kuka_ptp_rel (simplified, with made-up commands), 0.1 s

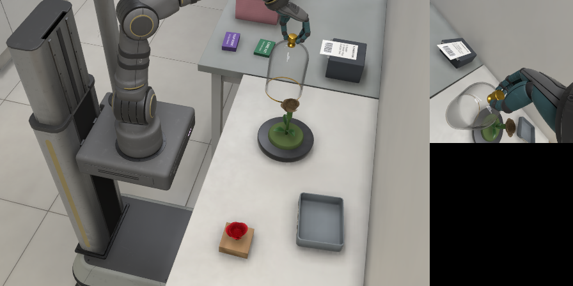R joints -95 4 -61 84 -17 63 35, 444 229 1103, 0 0 -100, 100 6 0, 19, tips 13 22 105, 17 54 105, 3 54 105. Torso joints 452. Base. Camera 499 -864 1890, -16 64 -75, 97 25 1

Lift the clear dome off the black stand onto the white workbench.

PTP_REL {A1 0.04, A2 -0.39, A3 0.39, A4 1.79, A5 -0.93, A6 -1.36, A7 1.10}
GRIP(4.5)
